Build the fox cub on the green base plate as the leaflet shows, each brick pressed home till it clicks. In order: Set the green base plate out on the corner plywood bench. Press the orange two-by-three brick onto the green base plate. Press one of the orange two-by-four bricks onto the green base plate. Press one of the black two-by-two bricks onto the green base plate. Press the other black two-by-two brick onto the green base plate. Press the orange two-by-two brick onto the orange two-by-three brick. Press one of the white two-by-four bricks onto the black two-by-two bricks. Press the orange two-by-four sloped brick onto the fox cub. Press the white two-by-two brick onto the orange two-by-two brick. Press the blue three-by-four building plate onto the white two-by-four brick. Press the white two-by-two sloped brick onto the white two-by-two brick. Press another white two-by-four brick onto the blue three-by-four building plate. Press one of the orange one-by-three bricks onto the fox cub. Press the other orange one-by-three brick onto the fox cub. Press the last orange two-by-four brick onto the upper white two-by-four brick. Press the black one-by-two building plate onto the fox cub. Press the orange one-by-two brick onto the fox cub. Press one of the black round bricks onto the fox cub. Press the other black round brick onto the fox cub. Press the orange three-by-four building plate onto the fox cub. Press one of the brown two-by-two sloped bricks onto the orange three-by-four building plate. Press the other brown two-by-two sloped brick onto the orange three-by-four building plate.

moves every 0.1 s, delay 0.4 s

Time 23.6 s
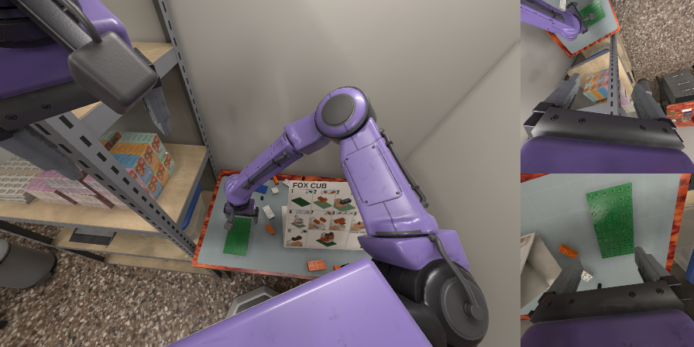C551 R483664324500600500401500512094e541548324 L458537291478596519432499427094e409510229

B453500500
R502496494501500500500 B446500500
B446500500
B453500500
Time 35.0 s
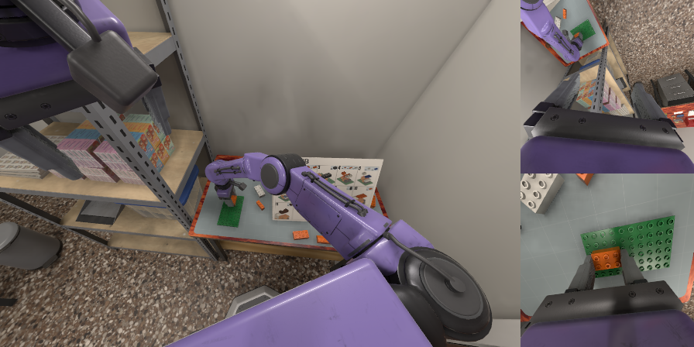C551 R467683357514599498489500401046e514580316 L458536291478596519432499427094e409510229

R500511500
hold
hold
R500504499
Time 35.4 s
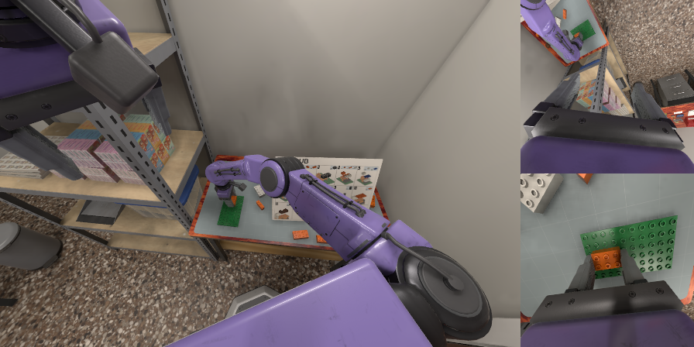C551 R466685358514599499489501401046e513583316 L458536291478595520432499427094e409510230

R500499499500500500510
R500498499500500500507
hold
hold
hold
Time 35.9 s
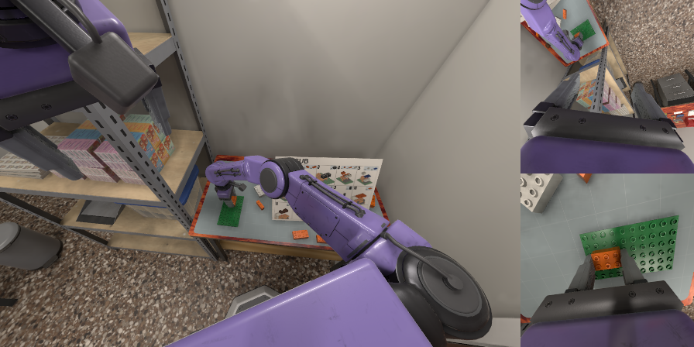C551 R466685357514599499489500401050e513582316 L458536291478596519432499427094e409510229

hold
hold
hold
hold
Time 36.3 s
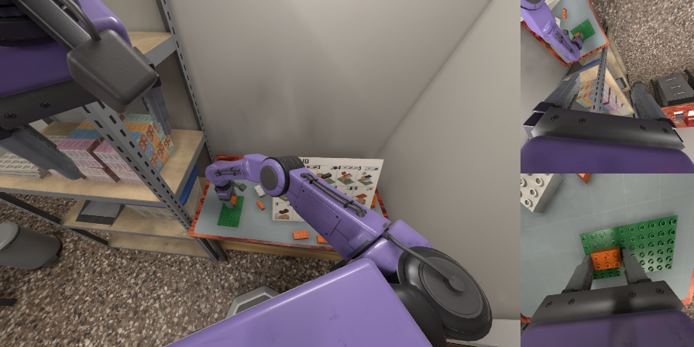C551 R467684357514599499489500401053e513581316 L458536291478596519432499427094e409510229

R502483499500497500500
R506466496500493500500
R519451490500485500500
R535449482500477500519e529421509
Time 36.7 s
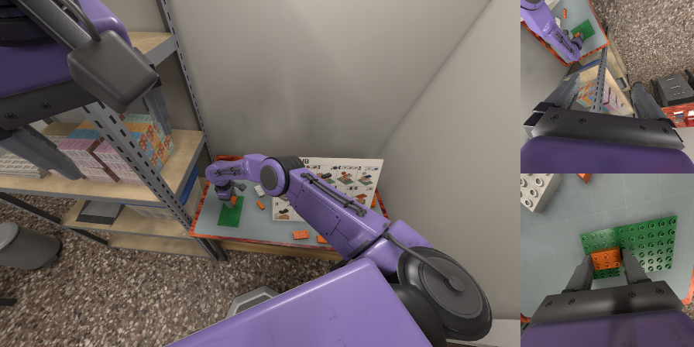C551 R467684356514599499489500401053e514581315 L458536291478596519432499427094e409510229

R552455474500468500500e540420506
R562464468499462500500e546428502
R568474464499457499500e548438498
R571482463499453499500e548448495
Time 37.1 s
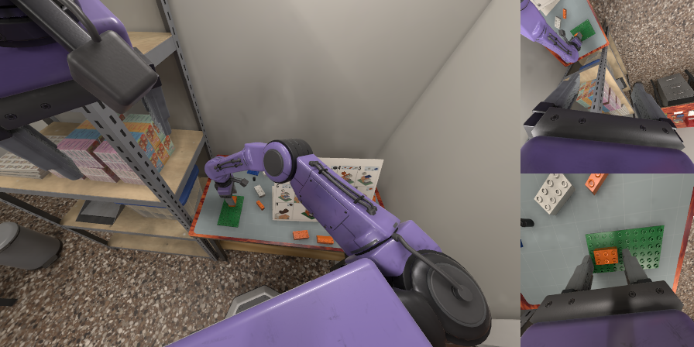C551 R474670353514599502507501400072e518563318 L458537291478596519432499427094e409510229

R572489462499451499500e545457492
R571495461499450499500e543465491
R571501461500450499500e536471490
R571506461500451499500e529478490
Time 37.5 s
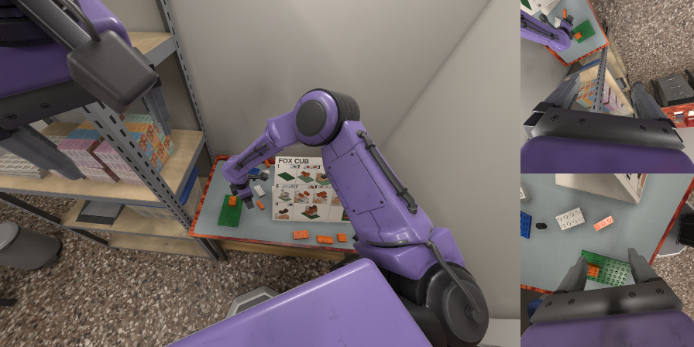C551 R496661342511599509554501416072e533540318 L458537291478596519432499427094e409510229

R570512461499454499500e538491499
R567518462499457499500e557508509
R560526465499462499500e569526518
R552534470500468500500
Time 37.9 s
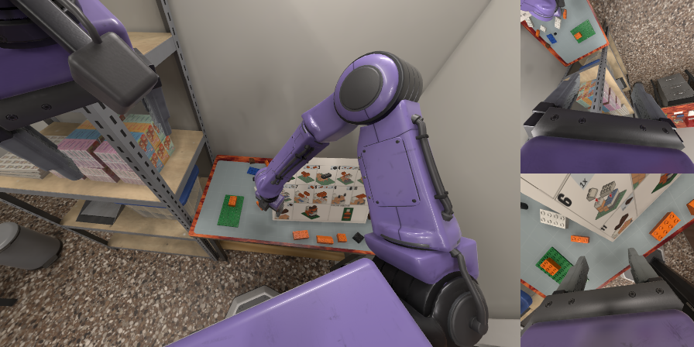C551 R517661332506599514588501452072e546530315 L458537291478596519432499427094e409510229

R538540479500476500500
R523540487500484500500
R510530494500491499500
hold
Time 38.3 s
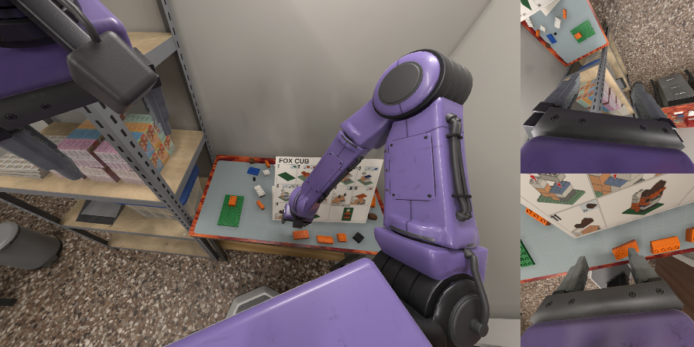C551 R538668320500599514600500496072e566535319 L458536291478596519432499427094e409510229

hold
hold
hold
hold
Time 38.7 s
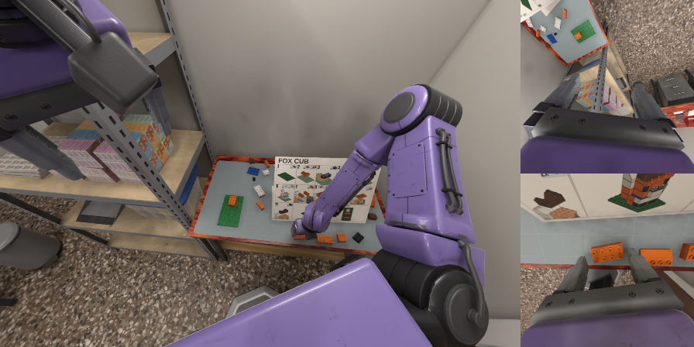C551 R544679316499599514599500511072e574547324 L458537291478596519432499427094e409510229

R500505501
R499510501
R499516500
R499518500
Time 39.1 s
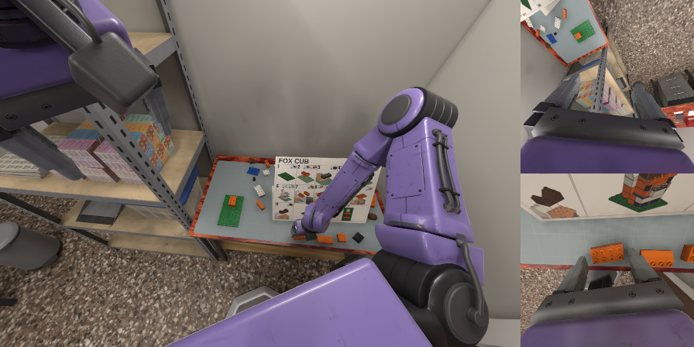C551 R544679317499599514599500511072e573548324 L458537291478596519432499427094e409510229

R500516500
R501510500
R500505500
hold
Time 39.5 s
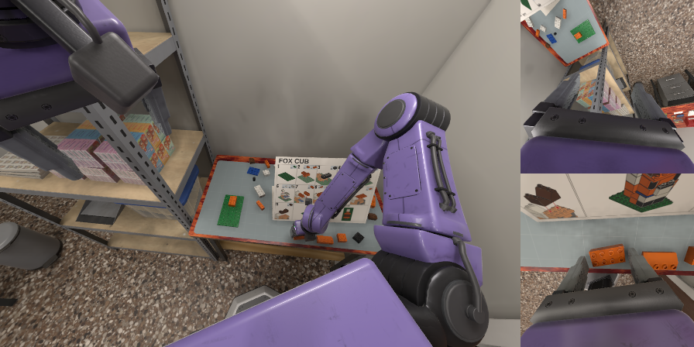C551 R544685317499599514599500511072e573552326 L458537291478596519432499427094e409510229

hold
R500500500500500500460
R500500500500500500460
R500500500500500500460
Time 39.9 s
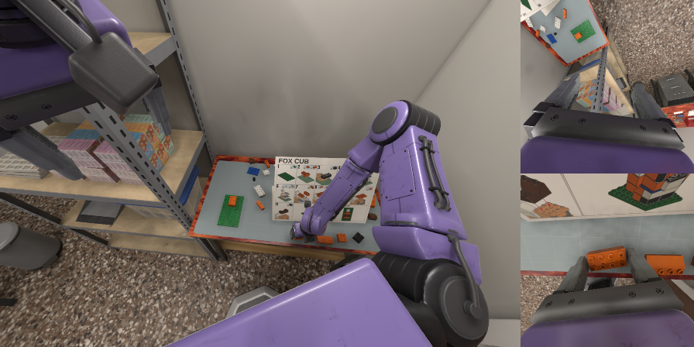C551 R544687317499599514599500511072e574555326 L458537291478596519432499427094e409510229

R500500500500500500490
R500500500500500500490
R500500500500500500490
hold
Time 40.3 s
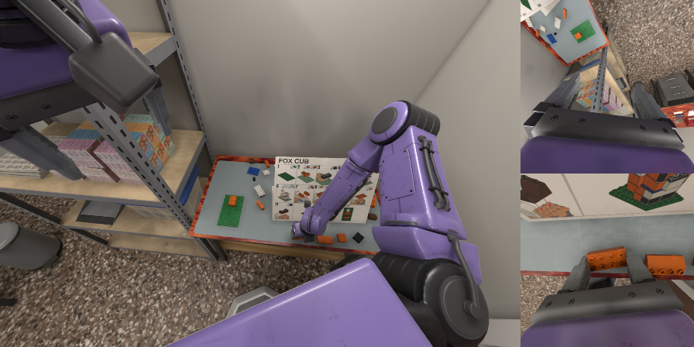C551 R544687317499599514599500511062e574555326 L458537291478596519432499427094e409510229

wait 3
R492488503
R480477507500501500500
R461472515500503500500
R444476521500504500500
R432483526500505500500
R425488528500506500500e421483488
R423492528500507500500e428492485
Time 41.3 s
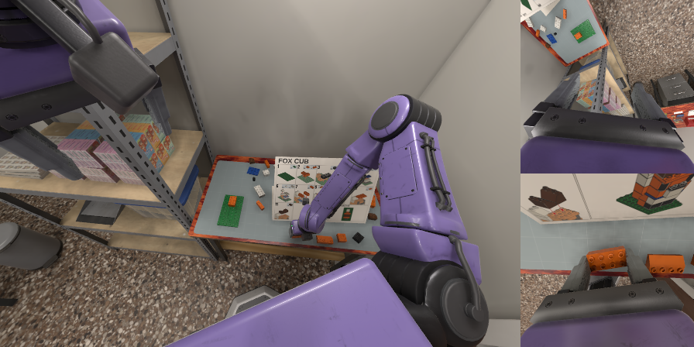C551 R538681319499599514600500510062e567549326 L458537291477596519432499427094e408510229

R422494528500507501500e446503489
R422496528500507501500e464515496
R423497528500508501500e477525503
R424500528500508501500
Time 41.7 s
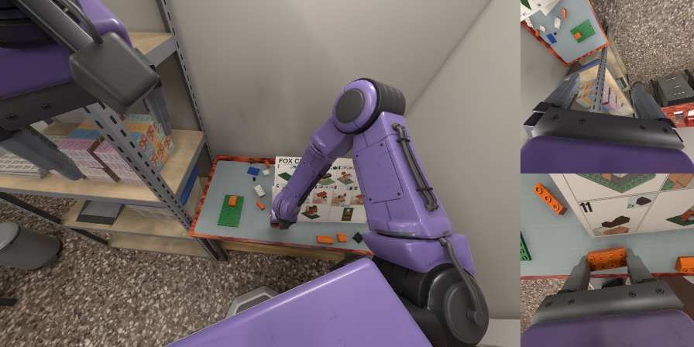C551 R512676329501599514600499502062e543542322 L458537291478596519432499427094e409510229

R426502528500507501500
R432505525500506501500
R441508522
R459515515500503501500
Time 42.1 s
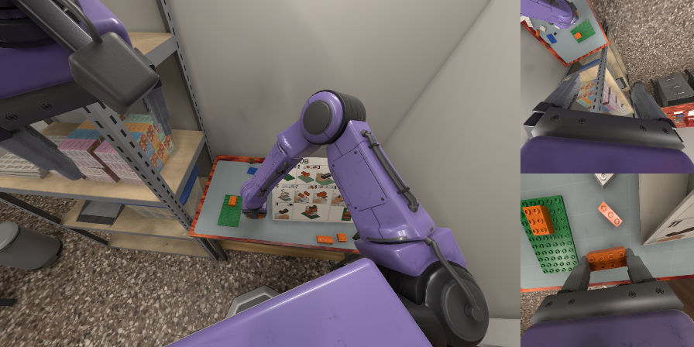C551 R489675337501599514600499495062e531549322 L458537291478596519432499427094e409510229

R477521510
R492518505
R499511503
hold
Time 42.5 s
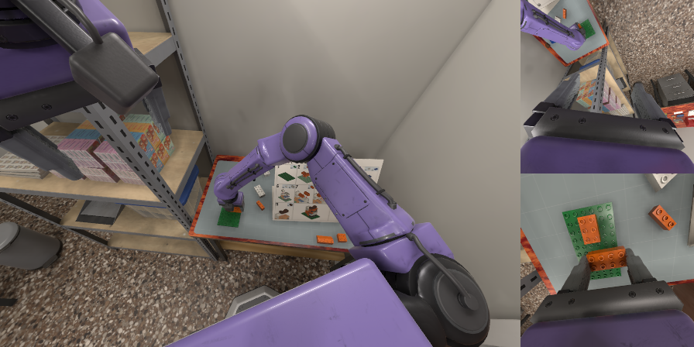C551 R468678344501599513600500490062e523563321 L458537291478596519432499427094e409510229

hold
hold
hold
R501500500
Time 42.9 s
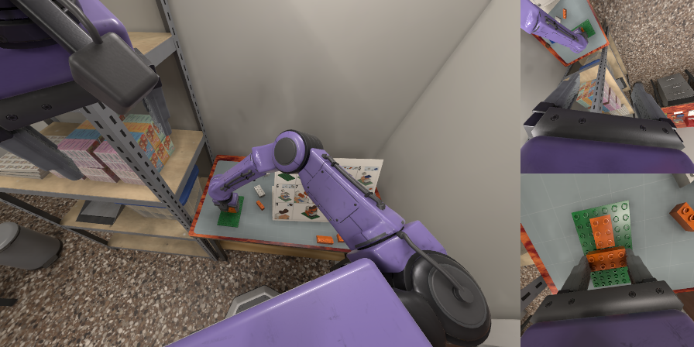C551 R465682346501599514599501489062e521568321 L458537291478596519432499427094e409510229

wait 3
R500501501
R501502503
R501503503
R501503502
R500505501
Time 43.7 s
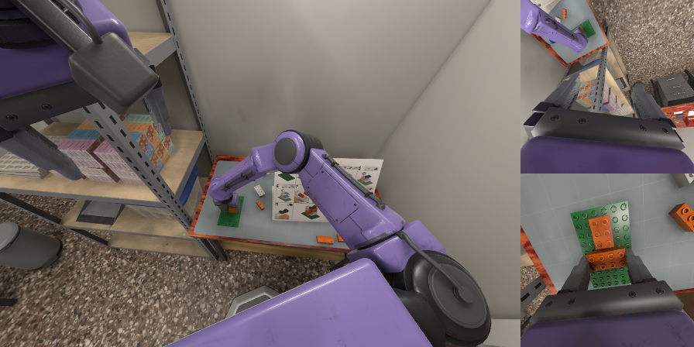C551 R466682346501599514599500489062e521568321 L458537291478596519432499427094e409510229

R500507500
R499510500
R500512499
hold
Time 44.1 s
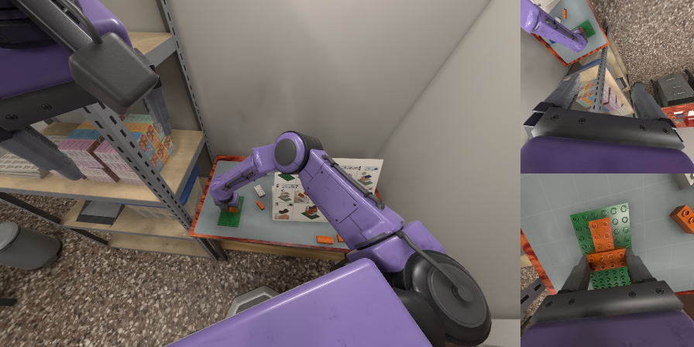C551 R466684347501599514599500489062e521569321 L458537291478596519432499427094e409510229

R500512499
hold
hold
hold
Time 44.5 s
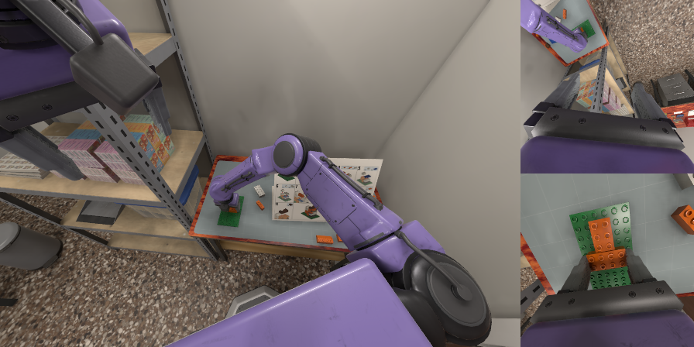C551 R465685348501599515599501489062e520570322 L458537291478595520432499427094e408510230

R500511499
R500513500
R500514500
R500515500
hold
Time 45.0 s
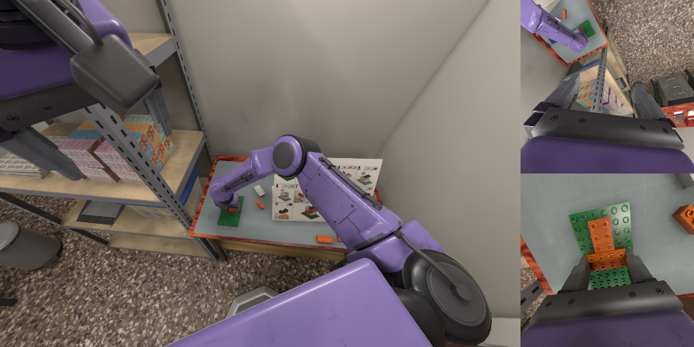C551 R465685348501599514599500489062e520571322 L458537291478595520432499427094e408510230

hold
R500507499500500500500
R500500499500500500510
R500498499500500500507
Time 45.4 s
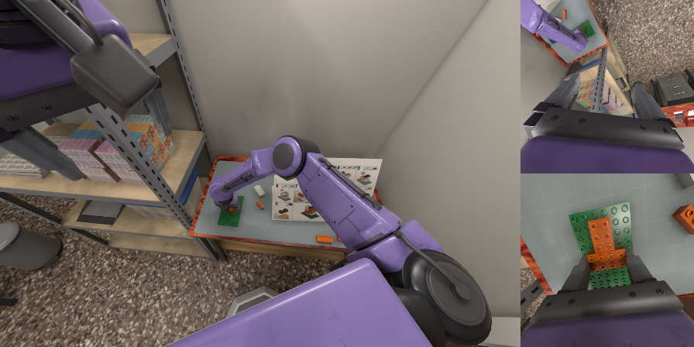C551 R465685348501599514599500489062e520571322 L458537291477595520432499427094e408510231

hold
hold
hold
hold
hold
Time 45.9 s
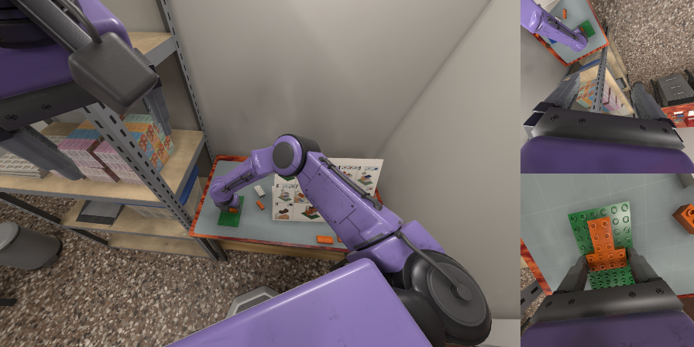C551 R466685346502599514599500489069e520569320 L458537291478596519432499427094e409510228

hold
hold
R502484498500499500500e507488503
R507468496500498500500
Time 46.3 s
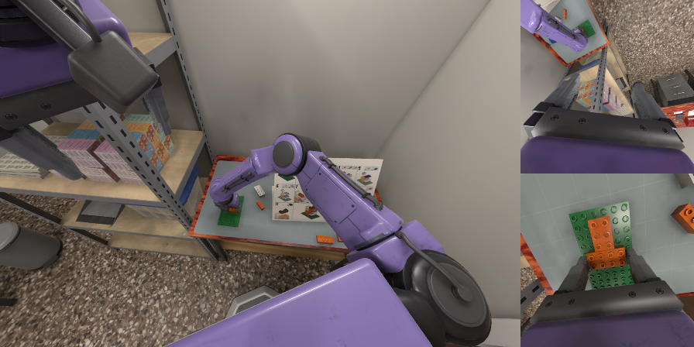C551 R466684347501599515599500489069e520569321 L458536291478595519432499427094e409510229

R522456490500496500500
R540456482499494500471
R557462474498492500500
R566470470497491500500
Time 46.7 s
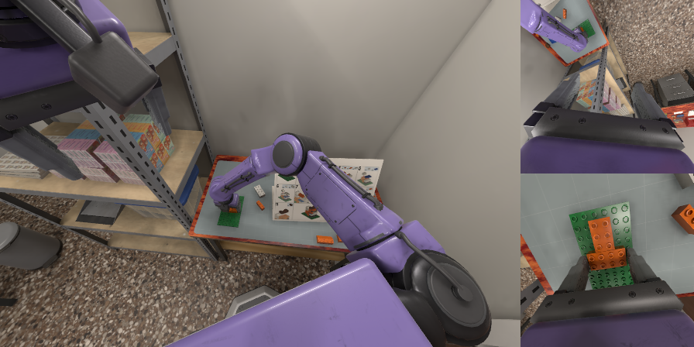C551 R466680346501599515599500490069e522566321 L458537291478596519432499427094e409510229

R572478469497489499500e548456497
R574483469497488499500e550463495
R575487470497487499500e552469493
R576490471497487499500e553473491
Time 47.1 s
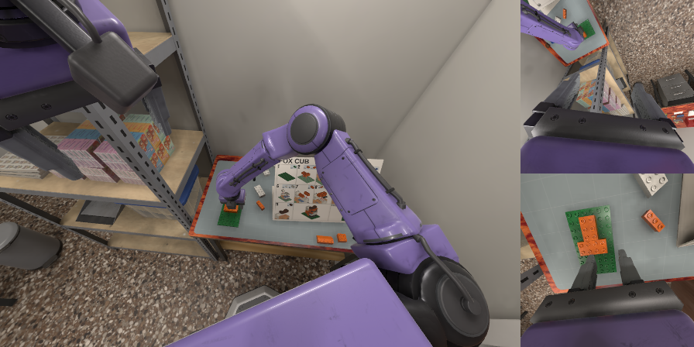C551 R479668341500599514600501497040e534547321 L458537291478596519432499427094e409510229

R578493473497486499500e556479490
R579495475497486499500e559483488
R579497477497485499500e561487485
R579499478497485498500e560490481
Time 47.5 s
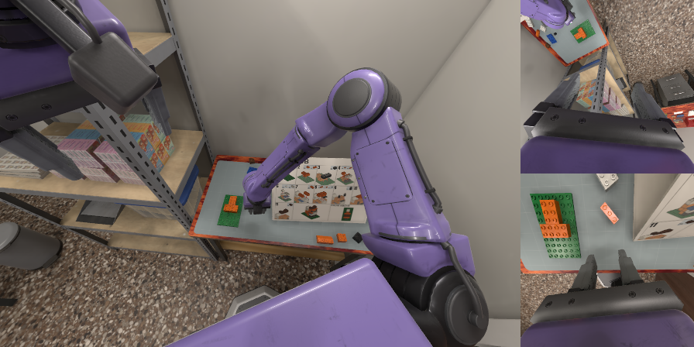C551 R503662331498599511599500510040e550535319 L458536291478596519432499427094e409510229

R579501480497485498500
R580503481497485498500
R580505484497486498500
R581507486497486498500e522490479
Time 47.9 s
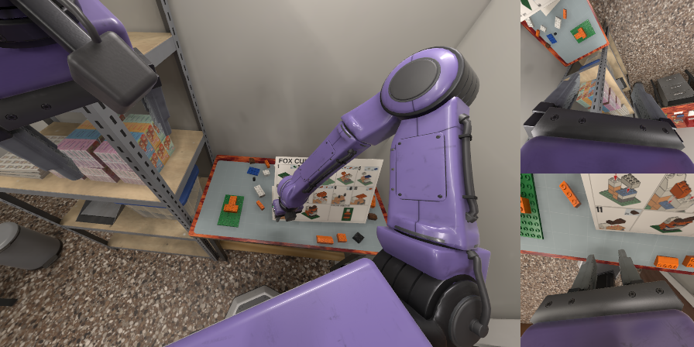C551 R533660323497600508596501529040e571530315 L458537291478596519432499427094e409510229

R581509489497487498500e511492487
R582511491498487498500e503497496
R582514494498488497500e502505504
R581518495498488497500
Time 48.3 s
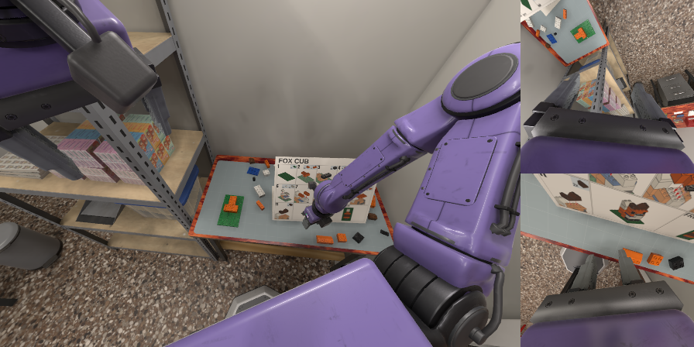C551 R555661318497600505591501543040e584527307 L458536291478596519432499427094e409510229

R575524496498490498500
R566529497499492498500
R548534498499494499500
R530535498
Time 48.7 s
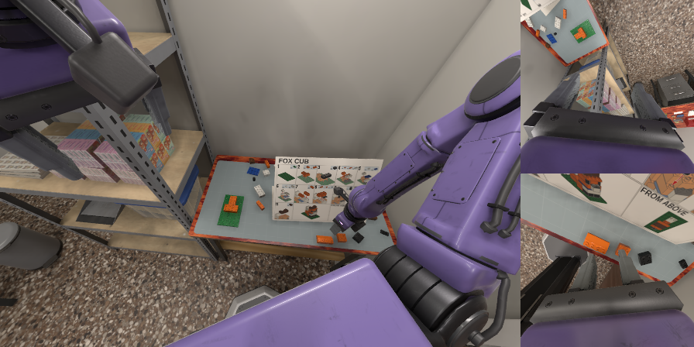C551 R582665315498600502583501555040e586527306 L458537291478596519432499427094e409510229

R515525499500498499500
R506513500
hold
hold
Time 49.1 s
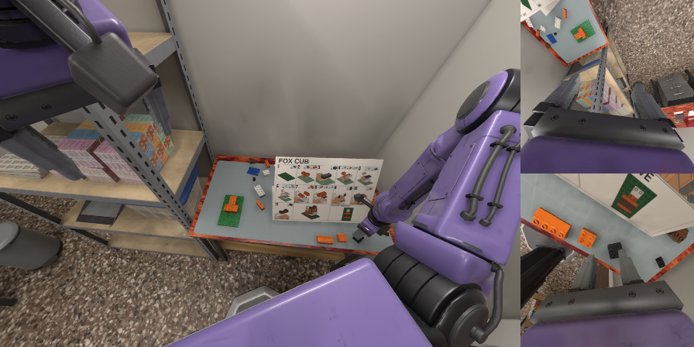C551 R602675315499600500578501563040e594538309 L458537291478596519432499427094e409510229

hold
hold
R499505500
R499511500
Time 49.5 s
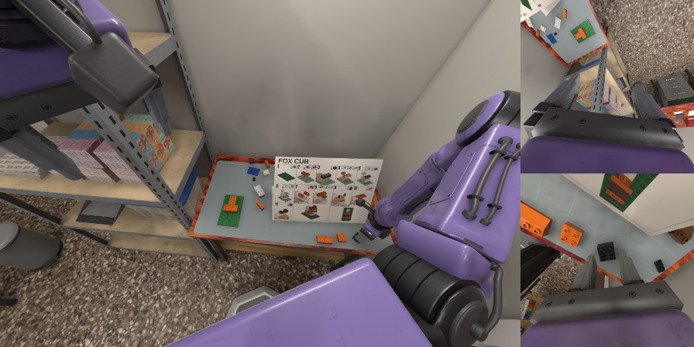C551 R605680315500600500577500564040e598541309 L458537291478596519432499427094e409510229

R499517500
R500519500
R500515501
R500510500
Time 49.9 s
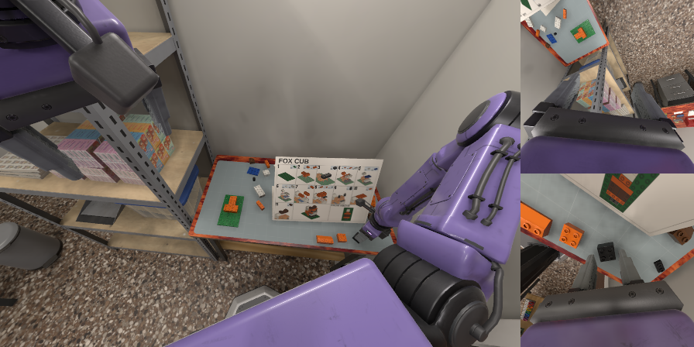C551 R605681315500600500577500564040e599543309 L458537291478596519432499427094e409510229

hold
hold
hold
R500500500500500500460
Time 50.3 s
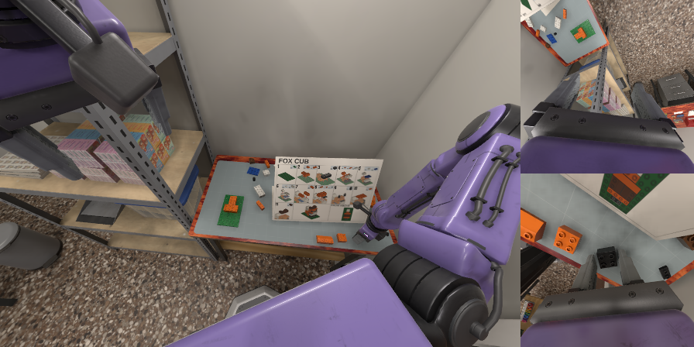C551 R605686315500600500577500564040e603548308 L458537291478596519432499427094e409510229

R500500500
hold
hold
hold
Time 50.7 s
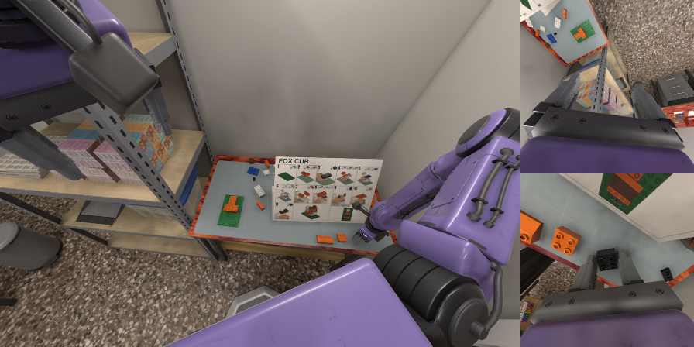C551 R605687315500600500577500564031e604548308 L458537291478596519432499427094e409510229

hold
R494485501500501500500
R485471503500502500500
R466462507500505500500
R448463508500507500500
R433469510500509500500
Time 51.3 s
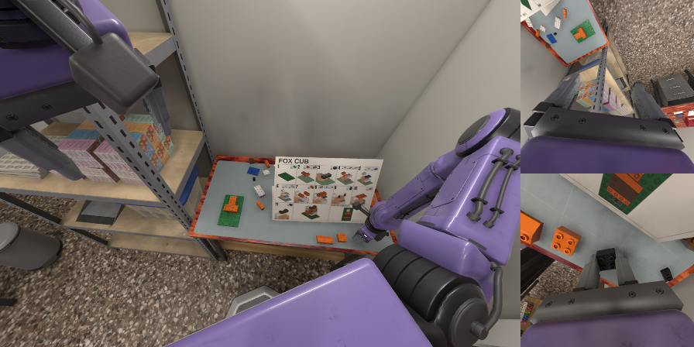C551 R604686315500600500577500563030e603548308 L458537291478596519432499427094e409510229

R425476512500510500500
R422482513500511500500
R421487513500512501500
R420489513500513501500e458496516
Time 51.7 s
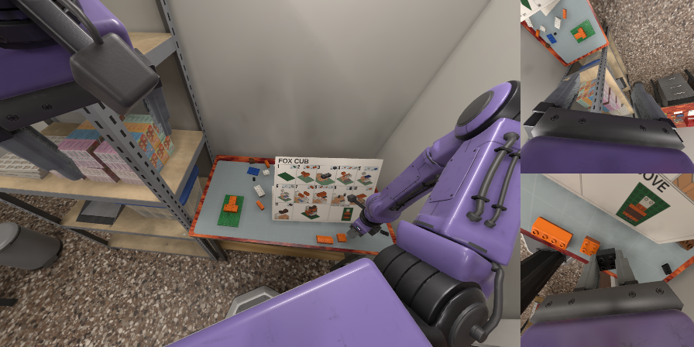C551 R587673318500600501582499557030e593536309 L458537291478596519432499427094e409510229

R419491513500514501500e453498517
R418493513500515501500e450501516
R418495513500515501500
R418497513500515501500
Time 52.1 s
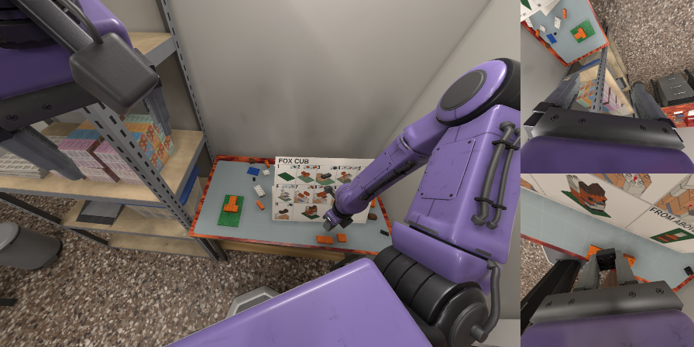C551 R564669322500600501589499546030e581532313 L458537291478596519432499427094e409510229

R419498514500515501500
R418500515500515501500
R418501515500515501500
R418502515500514501500
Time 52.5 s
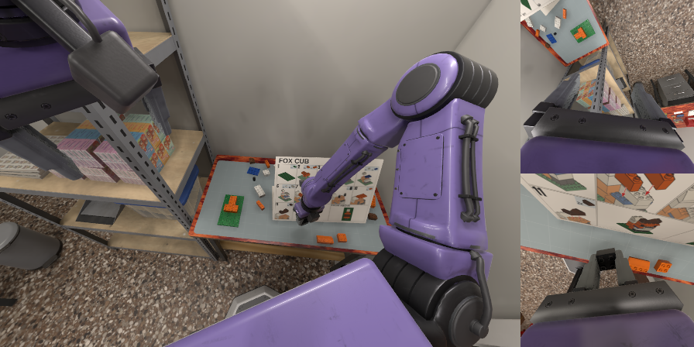C551 R537667326501600501595499530030e564533318 L458536291478596519432499427094e409510229

R418504514500514501500
R419506515500513501500
R419508515500513501500
R420511515501512501500
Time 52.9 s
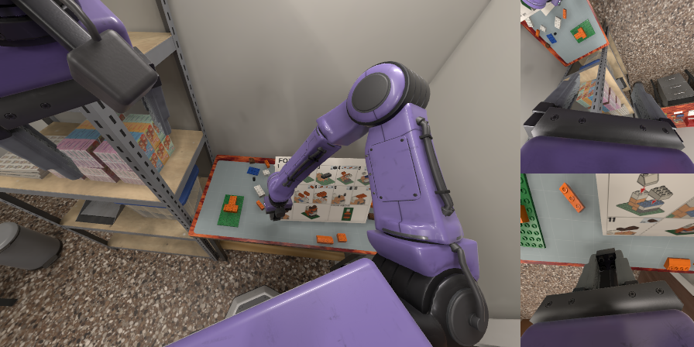C551 R506667331501600500599499512030e548538321 L458536291478596519432499427094e409510229

R422515515501511501500
R431521513501509501500
R443526511501507501500
R463530508
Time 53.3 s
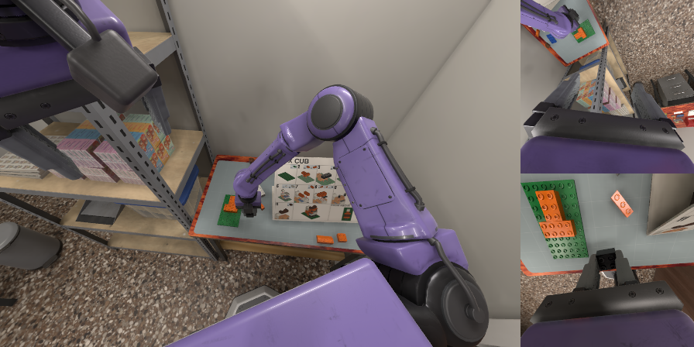C551 R479670335501600499600499497030e532548322 L458536291478596519432499427094e409510229

R481530506
R495522505
R500512504501500501500
hold
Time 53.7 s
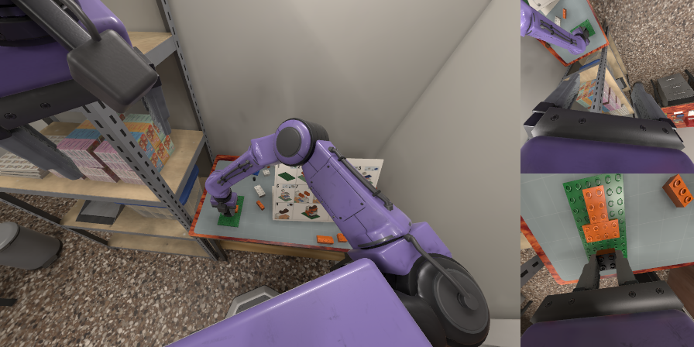C551 R462679337501600499599499489030e519563319 L458536291478596519432499427094e409510229

hold
hold
hold
hold
